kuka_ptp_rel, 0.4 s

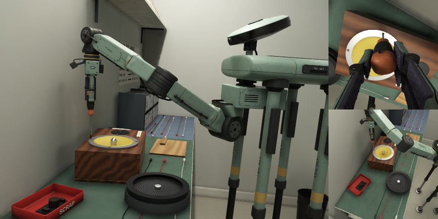R joints -27 118 78 59 70 114 -53, 793 -63 318, 0 0 -100, 25 -97 0, 31. Torso joints 611. Base. Camera 615 1114 462, -11 -98 -15, -99 10 7

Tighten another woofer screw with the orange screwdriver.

PTP_REL {A1 0.82, A2 -1.85, A3 -2.98, A4 0.13, A5 2.89, A6 1.76, A7 46.68}
GRIP(0.0)
